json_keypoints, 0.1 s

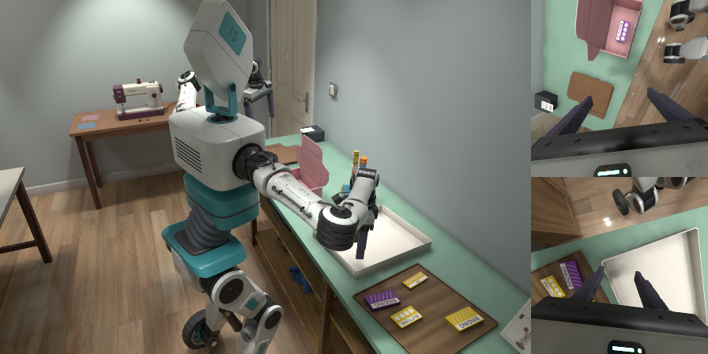R 291 -419 98, 1 1 -100, 65 76 1, 71. L 443 281 300, 15 2 -99, -98 -16 -15, 128. Base. Camera -516 -987 896, 53 69 -49, 79 -62 -2
{"right": {"points": [290.4, -420.2, 217.8, 261.5, -454.0, 97.4, 321.0, -385.0, 98.2]}, "left": {"points": [424.7, 278.3, 418.2, 370.9, 269.2, 288.2, 515.2, 292.9, 311.1]}, "base": [0.0, 0.0, 0.000]}

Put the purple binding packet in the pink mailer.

{"right": {"points": [271.8, -470.1, 217.9, 246.9, -508.1, 97.8, 297.7, -432.5, 97.9]}, "left": {"points": [424.7, 278.1, 418.2, 370.9, 269.2, 288.2, 515.2, 292.8, 311.1]}, "base": [-0.1, 0.0, 0.000]}
